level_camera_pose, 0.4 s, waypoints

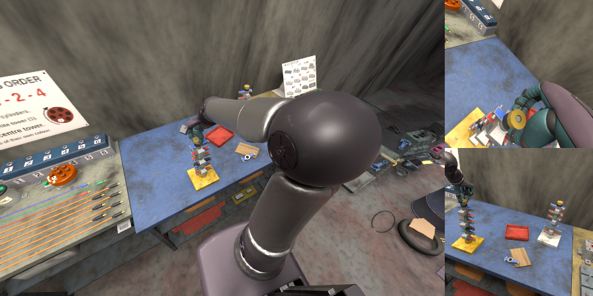R -109 487 480, 1 100 1, -68 0 73, 25, tips 14 26 124, 24 66 125, 6 66 125, -10 43 56, -22 42 51. Base. Head -19 48. Camera 1638, 0 75 66, 100 0 0
R473622370501600501432500573025t500500500i500500500m500500500r500500500l500500500 B500500500 E500500

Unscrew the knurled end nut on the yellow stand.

R473622370500600500400500497011t501519495i497489497m500490496
